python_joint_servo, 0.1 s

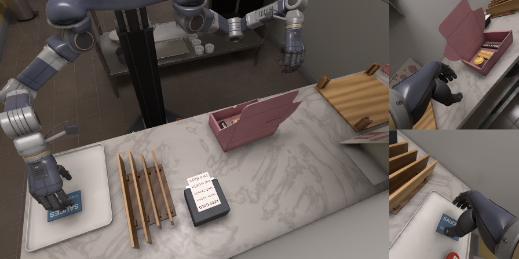R joints 64 67 -67 93 54 -76 20, 556 -336 937, 2 0 -100, 100 -1 2, 69, tips 14 5 125, 21 89 125, 4 89 125, -13 89 122, -28 91 109. L joints 103 65 -45 86 93 -97 -44, 329 540 1007, 16 -6 -99, -93 34 -17, 42, tips 15 -18 124, 21 -75 126, 4 -76 125, -13 -76 122, -27 -78 109. Torso joints 521. Base. Camera 858 -52 1567, -52 20 -83, 33 94 3
right.servo_j([1.110, 1.177, -1.163, 1.628, 0.946, -1.335, 0.341])
right.gripper.move(0.069)
right.move_thumb(0.014, 0.005, 0.125)
right.move_index(0.021, 0.089, 0.125)
right.move_middle(0.004, 0.089, 0.125)
right.move_ring(-0.013, 0.089, 0.122)
right.move_little(-0.028, 0.091, 0.109)
left.servo_j([1.795, 1.134, -0.785, 1.492, 1.632, -1.700, -0.775])
left.gripper.move(0.042)
left.move_thumb(0.015, -0.018, 0.124)
left.move_index(0.021, -0.075, 0.126)
left.move_middle(0.004, -0.076, 0.125)
left.move_ring(-0.013, -0.076, 0.122)
left.move_little(-0.027, -0.078, 0.109)
torso.move(0.521)
base.move(0.000, 0.000, 0.000)

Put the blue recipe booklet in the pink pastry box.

right.servo_j([1.167, 1.116, -1.191, 1.539, 0.923, -1.240, 0.231])
left.servo_j([1.795, 1.132, -0.786, 1.492, 1.630, -1.699, -0.776])
left.move_thumb(0.015, -0.019, 0.124)
left.move_index(0.021, -0.075, 0.125)
left.move_middle(0.004, -0.075, 0.126)
torso.move(0.522)
